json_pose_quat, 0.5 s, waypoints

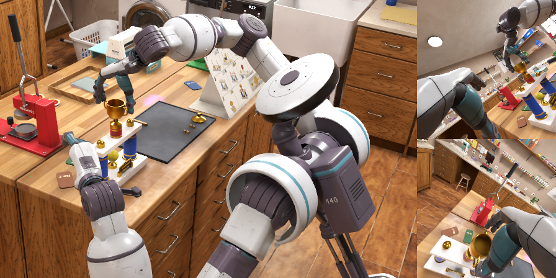R 693 150 265, 1 0 -100, 100 6 1, 97, tips 20 -1 153, 34 116 155, 9 117 154. L 565 430 222, 69 -31 -66, -60 28 -75, 119, tips 21 14 152, 30 -130 154, 6 -130 154. Base. Camera -403 1302 1081, 47 -73 -51, -81 -58 8
{"right": {"position": [0.693, 0.150, 0.265], "rotation": [0.004, 0.686, 0.728, 0.004], "gripper": 0.097, "thumb": [0.020, -0.001, 0.153], "index": [0.034, 0.116, 0.155], "middle": [0.009, 0.117, 0.154]}, "left": {"position": [0.565, 0.430, 0.222], "rotation": [0.226, -0.492, 0.766, -0.347], "gripper": 0.119, "thumb": [0.021, 0.014, 0.152], "index": [0.030, -0.130, 0.154], "middle": [0.006, -0.130, 0.154]}, "base": [0.000, 0.000, 0.000]}

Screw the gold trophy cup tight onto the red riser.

{"right": {"position": [0.686, 0.172, 0.267], "rotation": [0.003, 0.603, 0.798, 0.001], "gripper": 0.073, "thumb": [0.021, 0.012, 0.153], "index": [0.034, 0.104, 0.155], "middle": [0.009, 0.103, 0.154]}}
